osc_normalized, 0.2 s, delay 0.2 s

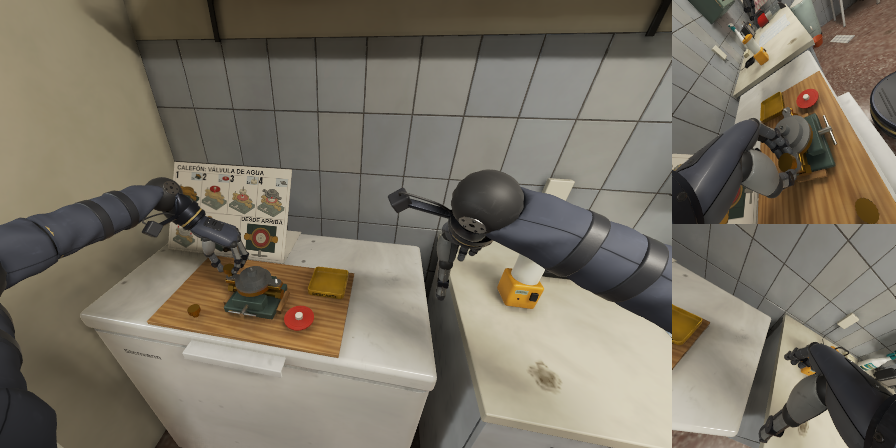R 560 5 222, 0 0 -100, 100 0 0, 96, tips 15 -12 123, 21 106 124, 4 106 125, -13 107 122, -28 104 102. L 495 491 116, -1 1 -100, -46 89 1, 19, tips 15 -29 124, 24 -63 125, 6 -63 125, -10 -40 61, -21 -40 55. Base. Camera 132 36 554, 78 35 -52, 40 -92 0

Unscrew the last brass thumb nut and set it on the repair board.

[0.000, 0.000, 0.000, 0.000, 0.000, 0.000, -1.00, 0.000, 0.000, 0.000, 0.000, 0.000, 0.000, 0.000, 0.000, 0.000, 0.000, 0.000, 0.000, 0.000, 0.000, 0.000, -0.006, -0.002, -0.001, 0.006, 0.001, 0.504, 0.92, 0.000, 0.000, 0.000, 0.000, 0.000, 0.000, 0.000, 0.000, 0.000, 0.000, -0.006, -0.009, -0.002, -0.006, -0.007, 0.000, 0.000, 0.000]
